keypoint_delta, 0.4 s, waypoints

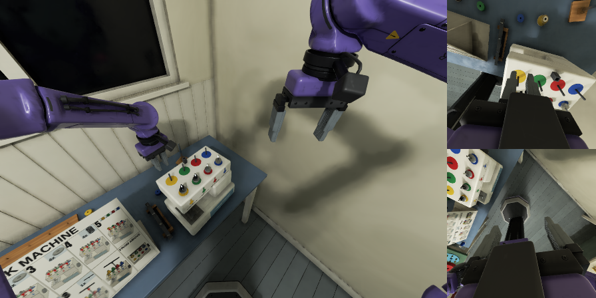R 160 198 261, 0 100 0, 100 0 3, 94. L -239 438 380, 0 100 0, 60 0 80, 22. Base. Camera 1465, 0 68 73, 100 0 0

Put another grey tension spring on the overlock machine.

R500500500 L348574476507500492492499506 B500500500
